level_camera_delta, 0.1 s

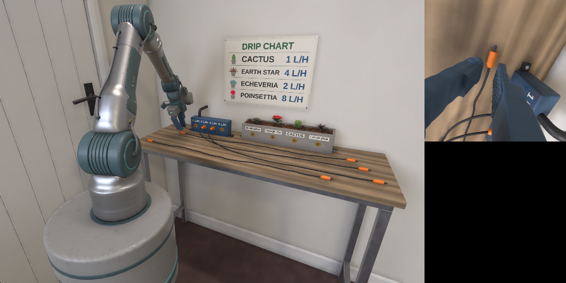R -165 377 1172, 13 94 33, 40 -35 85, 19. Base. Camera 432, 0 37 93, 100 1 0

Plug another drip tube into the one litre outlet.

R506529511500500500500 B500500500
